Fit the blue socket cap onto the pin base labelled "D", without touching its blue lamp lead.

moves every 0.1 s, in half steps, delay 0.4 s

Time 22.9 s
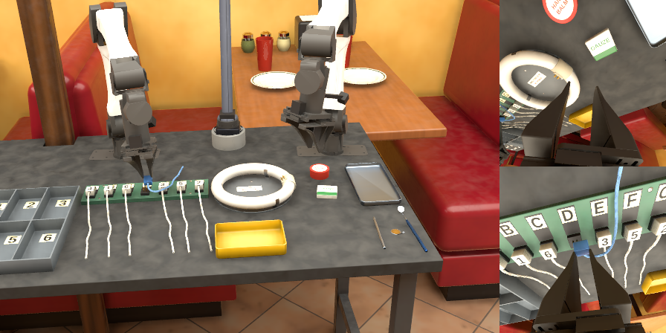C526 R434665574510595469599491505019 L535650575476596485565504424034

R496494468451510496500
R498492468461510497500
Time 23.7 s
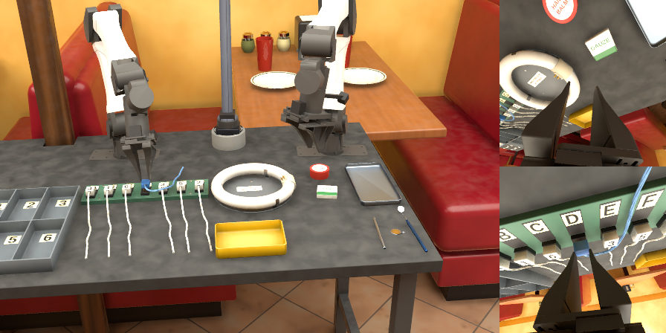C526 R432666573510580441599491505019 L535650575476596485565504424034

hold
hold
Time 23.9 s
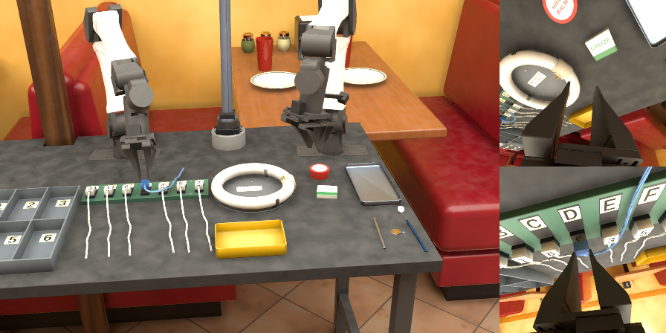C526 R432665573510579439599491505019 L535650575476596485565504424034

R497500494496500501500
R495502495494498503500
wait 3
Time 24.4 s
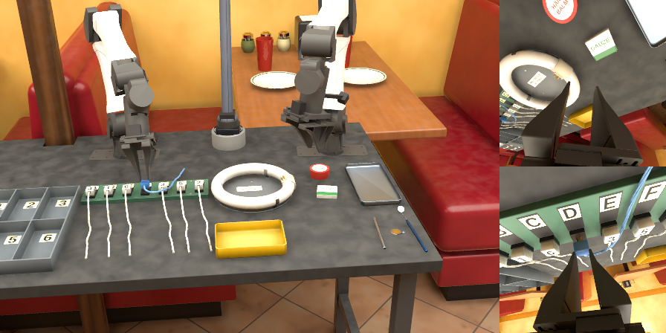C526 R432665572510579439599491505019 L535650575476596485565504424034

R497496492496500502500
hold
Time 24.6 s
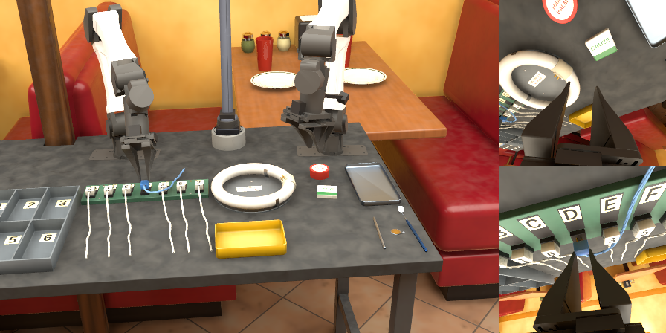C526 R432666573510579439600491505019 L535650575476596485565504424034

hold
R497502494499500504500
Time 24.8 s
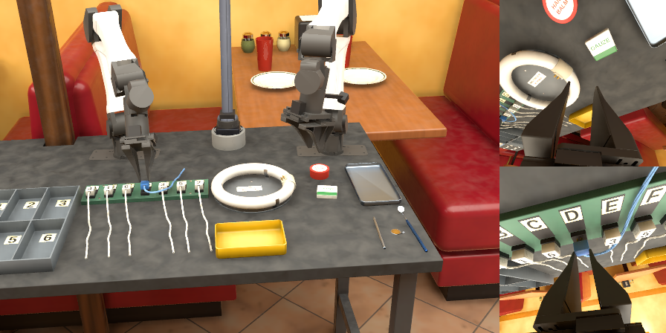C526 R432666572510578439600492505019 L535650575476596485565504424034

R497510494501500504500
R497518492
R497522494
R499520494
